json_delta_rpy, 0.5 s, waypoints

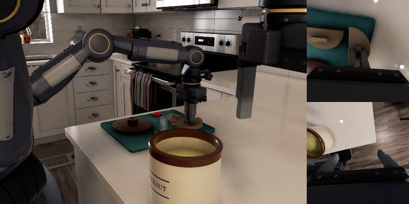R 390 -447 275, -1 0 -100, -8 -100 0, 110. L 652 125 59, 0 1 -100, 11 -99 -1, 12. Base. Camera 104 -675 400, 43 86 -28, 89 -45 0

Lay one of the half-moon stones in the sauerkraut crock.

{"right": {"position": {"x": -0.7, "y": -0.5, "z": 0.0}}, "left": {"position": {"x": -79.6, "y": -130.5, "z": 107.7}, "rotation": {"roll": -0.1, "pitch": -0.1, "yaw": 31.5}, "grip": 0.00}, "base": {"forward": 0.0, "left": -0.1, "turn_left": 0.0}}
